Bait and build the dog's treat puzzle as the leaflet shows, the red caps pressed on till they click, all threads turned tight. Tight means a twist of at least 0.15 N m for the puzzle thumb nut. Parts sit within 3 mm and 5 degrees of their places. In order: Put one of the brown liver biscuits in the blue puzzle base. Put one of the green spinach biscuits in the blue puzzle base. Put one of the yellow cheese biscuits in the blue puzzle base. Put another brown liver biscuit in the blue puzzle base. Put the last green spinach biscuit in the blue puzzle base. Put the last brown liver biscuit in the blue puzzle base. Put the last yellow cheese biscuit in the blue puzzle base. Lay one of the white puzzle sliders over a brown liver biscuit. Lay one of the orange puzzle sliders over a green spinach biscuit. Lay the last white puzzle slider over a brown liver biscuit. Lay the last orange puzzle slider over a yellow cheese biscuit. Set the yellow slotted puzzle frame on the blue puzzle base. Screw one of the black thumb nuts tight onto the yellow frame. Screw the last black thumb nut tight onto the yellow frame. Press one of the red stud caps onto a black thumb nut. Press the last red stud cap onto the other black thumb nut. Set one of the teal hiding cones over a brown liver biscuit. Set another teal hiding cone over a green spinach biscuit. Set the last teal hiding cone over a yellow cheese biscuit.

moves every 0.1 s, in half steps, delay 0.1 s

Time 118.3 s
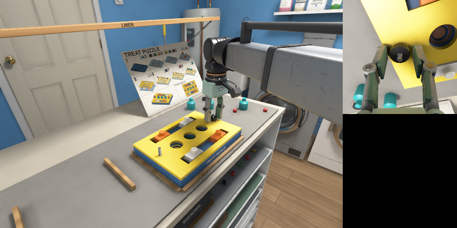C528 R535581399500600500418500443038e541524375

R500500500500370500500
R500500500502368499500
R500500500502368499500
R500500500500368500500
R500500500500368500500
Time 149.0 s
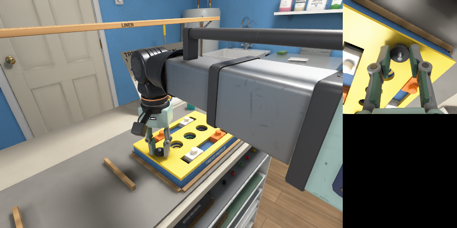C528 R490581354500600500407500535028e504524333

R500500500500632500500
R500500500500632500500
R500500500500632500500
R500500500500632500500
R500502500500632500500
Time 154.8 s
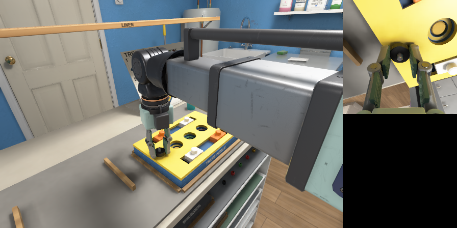C528 R490581354500600500593500537028e504524333

R500500500500624500500
R500500500499630498500
R500500500500632500500
R500500500500632500500
R500500500500632500500
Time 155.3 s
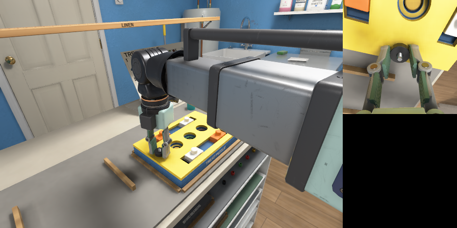C528 R490581354500600500584500445028e504524333

R500500500500632500500
R500500500500632500500
R500500500500632500500
R500500500498630501500
R500500500498630501500
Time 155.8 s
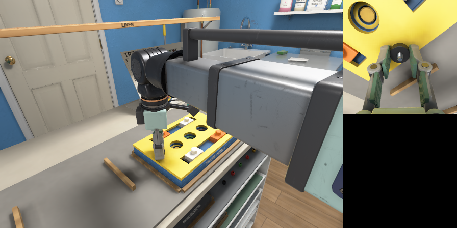C528 R489581354500600500494500400028e504524333

R500500500500632500500
R500500500500632500500
R500500500500632500500
R500500500500632500500
R500500500500632500500
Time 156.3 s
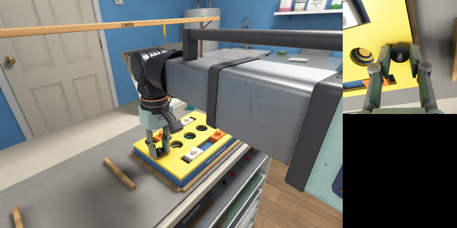C528 R490581354500600500411500454028e504524333

R500500500500632500500
R500500500500632500500
R500500500500632500500
R500500500500632500500
R500500500500632500500
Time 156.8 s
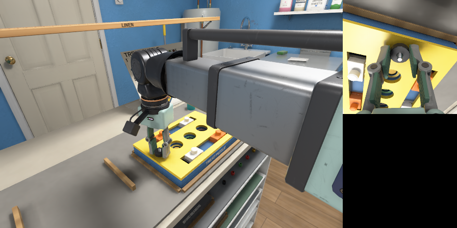C528 R490581354500600500422500563028e504524333

R500500500500632500500
R500500500500632500500
R500500500500632500500
R500500500500630500500
R500500500500630500500
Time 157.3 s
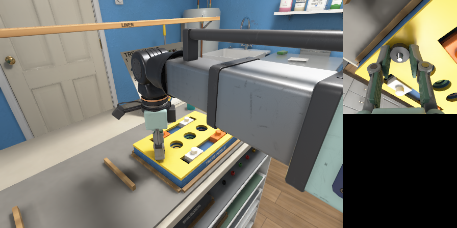C528 R490581354500600500505500600028e504524333

R500500500500624500500
R500500500500586500500
R500500500500542500500
hold
hold
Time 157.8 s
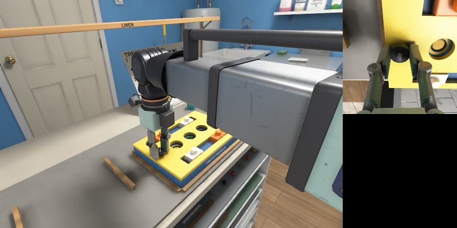C528 R490581354500600500567500574028e504524333

hold
R500500500500500500510
hold
hold
hold
R500500500500492500500
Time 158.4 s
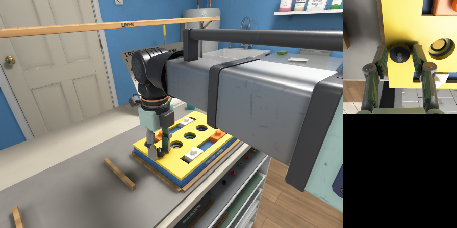C528 R490581354500600500567500574038e504524333

R500500500500454500500
R500500500500410500500
R500500500500380500500
R500500500500370500500
R500500500500368500500
